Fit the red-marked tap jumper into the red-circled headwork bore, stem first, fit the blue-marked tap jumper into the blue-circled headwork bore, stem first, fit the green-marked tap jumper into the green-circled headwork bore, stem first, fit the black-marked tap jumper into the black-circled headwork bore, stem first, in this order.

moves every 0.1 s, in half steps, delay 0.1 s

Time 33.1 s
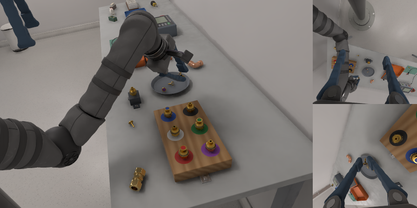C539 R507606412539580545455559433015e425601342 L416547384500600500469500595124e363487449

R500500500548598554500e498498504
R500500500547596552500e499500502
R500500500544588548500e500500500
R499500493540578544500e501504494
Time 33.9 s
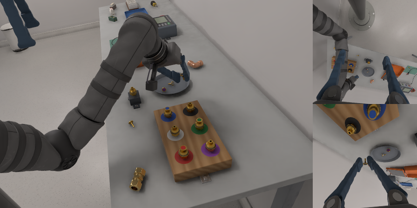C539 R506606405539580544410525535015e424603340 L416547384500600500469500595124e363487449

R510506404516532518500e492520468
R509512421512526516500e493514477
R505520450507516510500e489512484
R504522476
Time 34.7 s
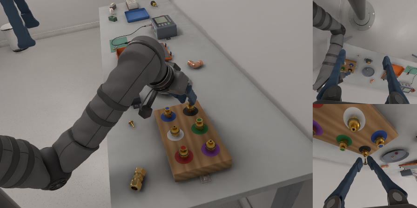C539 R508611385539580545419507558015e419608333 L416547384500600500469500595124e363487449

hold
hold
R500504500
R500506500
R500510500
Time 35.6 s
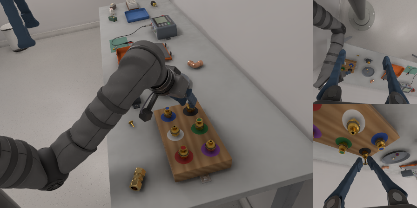C539 R508613385539580545419507558015e418609333 L416547384500600500469500595124e363487449

R500512500e505508478
R500514500e502506486
R500514500
R500514500
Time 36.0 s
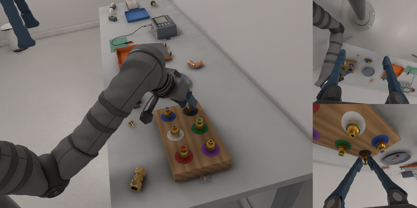C539 R508615385539580545419507558015e419610329 L416547384500600500469500595124e363487449

R500512500
R500508500
hold
hold
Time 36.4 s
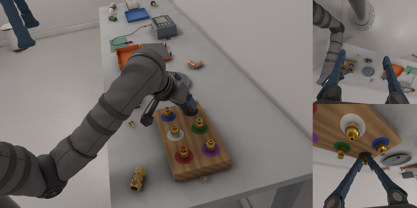C539 R508617385539580545419507558015e418610329 L416547384500600500469500595124e363487449

hold
R500500500500500500512
hold
hold
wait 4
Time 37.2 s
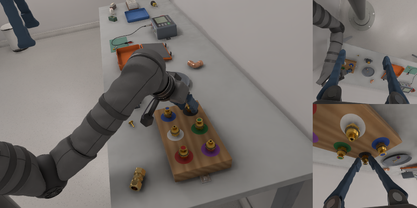C539 R508617385539580545419507558027e417610329 L416547384500600500469500595124e363487449

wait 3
R500494500
R500486500
R500472500
R500462500
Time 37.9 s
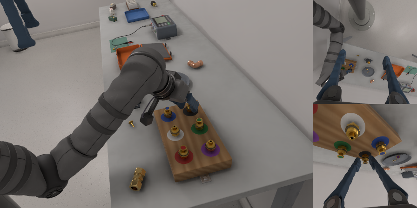C539 R508616385539580545419507558027e418610329 L416547384500600500469500595124e363487449

R495448496e537494490
R490438489
R486432483
R484436482
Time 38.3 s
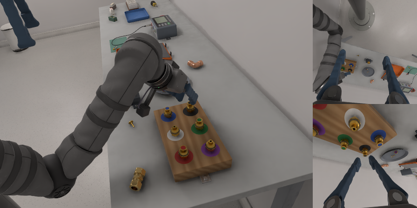C539 R507607383540580545419508558027e423609328 L416547384500600500469500595124e363487449

R487448485
R488462488
R493478492
R497490497
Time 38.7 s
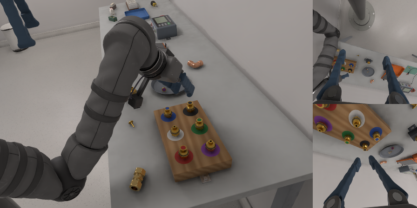C539 R505598381540580545419508558027e430608325 L416547384500600500469500595124e363487449

hold
hold
hold
hold
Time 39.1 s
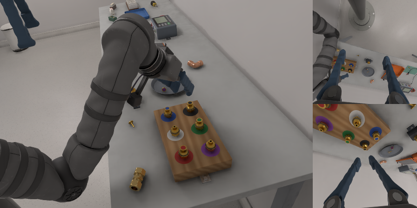C539 R504597381539580545419507558027e431608324 L416547384500600500469500595124e363487449

hold
hold
hold
hold
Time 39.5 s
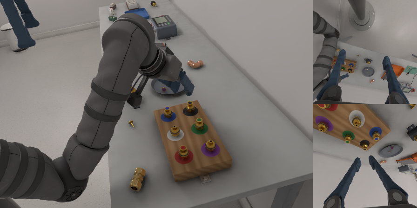C539 R504597381539580545419507558027e431608324 L416547384500600500469500595124e363487449

hold
hold
hold
hold
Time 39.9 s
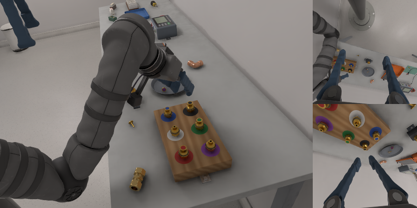C539 R504597381539580545419507558027e431608324 L416547384500600500469500595124e363487449

done
